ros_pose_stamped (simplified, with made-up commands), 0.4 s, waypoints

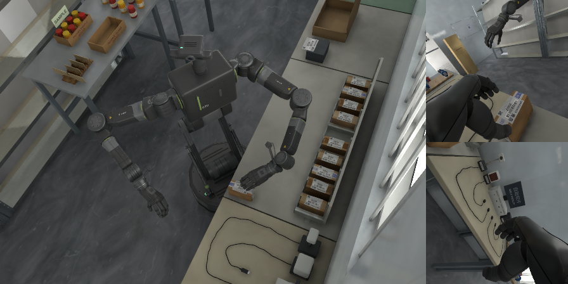R 372 -482 193, 48 -31 -82, 74 64 20, 69, tips 15 5 124, 21 89 125, 4 89 125, -12 90 121, -27 91 109. L 445 -24 160, -26 -29 -92, -3 96 -29, 69, tips 15 -5 125, 21 -89 125, 4 -89 125, -13 -90 122, -27 -90 109. Base. Camera 1161 -369 1888, -50 15 -86, 47 87 -12
right_pose: {position: {x: 0.3725, y: -0.4820, z: 0.1928}, orientation: {x: 0.424, y: 0.854, z: -0.033, w: 0.299}}
right_gripper: {position: 0.0693}
right_thumb: {thumb_x: 0.0148, thumb_y: 0.0047, thumb_z: 0.1244}
right_index: {index_x: 0.0214, index_y: 0.0891, index_z: 0.1254}
right_middle: {middle_x: 0.0037, middle_y: 0.0889, middle_z: 0.1253}
right_ring: {ring_x: -0.0121, ring_y: 0.0896, ring_z: 0.1213}
right_little: {little_x: -0.0275, little_y: 0.0909, little_z: 0.1086}
left_pose: {position: {x: 0.4446, y: -0.0243, z: 0.1604}, orientation: {x: -0.005, y: -0.980, z: 0.150, w: 0.133}}
left_gripper: {position: 0.0690}
left_thumb: {thumb_x: 0.0155, thumb_y: -0.0050, thumb_z: 0.1246}
left_index: {index_x: 0.0213, index_y: -0.0889, index_z: 0.1252}
left_middle: {middle_x: 0.0039, middle_y: -0.0889, middle_z: 0.1254}
left_ring: {ring_x: -0.0128, ring_y: -0.0897, ring_z: 0.1219}
left_little: {little_x: -0.0275, little_y: -0.0899, little_z: 0.1090}
base: {forward: 0.0000, left: 0.0000, turn_left: 0.000}

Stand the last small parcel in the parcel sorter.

right_pose: {position: {x: 0.3725, y: -0.4820, z: 0.1929}, orientation: {x: 0.424, y: 0.854, z: -0.033, w: 0.299}}
right_gripper: {position: 0.0694}
right_thumb: {thumb_x: 0.0149, thumb_y: 0.0044, thumb_z: 0.1244}
right_index: {index_x: 0.0214, index_y: 0.0892, index_z: 0.1254}
right_middle: {middle_x: 0.0037, middle_y: 0.0882, middle_z: 0.1254}
right_ring: {ring_x: -0.0121, ring_y: 0.0898, ring_z: 0.1213}
right_little: {little_x: -0.0282, little_y: 0.0905, little_z: 0.1087}
left_pose: {position: {x: 0.4422, y: -0.0457, z: 0.1542}, orientation: {x: 0.206, y: -0.942, z: 0.127, w: 0.231}}
left_gripper: {position: 0.0692}
left_thumb: {thumb_x: 0.0155, thumb_y: -0.0047, thumb_z: 0.1246}
left_index: {index_x: 0.0212, index_y: -0.0891, index_z: 0.1252}
left_middle: {middle_x: 0.0040, middle_y: -0.0882, middle_z: 0.1254}
left_ring: {ring_x: -0.0128, ring_y: -0.0899, ring_z: 0.1219}
left_little: {little_x: -0.0276, little_y: -0.0909, little_z: 0.1090}
